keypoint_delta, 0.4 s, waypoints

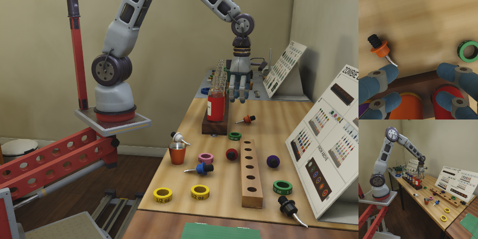R 218 277 1094, 0 100 1, -38 1 -93, 42, tips 18 -29 146, 18 29 146, -18 29 147, -18 -29 147. Base. Camera 400, 0 31 95, 100 1 0

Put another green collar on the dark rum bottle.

R472550401520500491482499504t500500500i500500500m500500500r500500500 B500500500
